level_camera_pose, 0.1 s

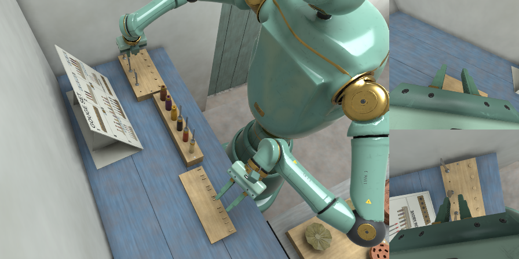R -213 895 926, -15 94 32, 90 -1 44, 20. L 142 849 272, -61 60 -52, -65 -1 76, 36. Base. Camera 1814, 5 85 52, 100 -6 0
R447724481485594532590499544020 L536712318439560448435499576036 B500500500

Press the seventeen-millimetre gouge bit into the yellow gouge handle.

R440725491483592536590500544020
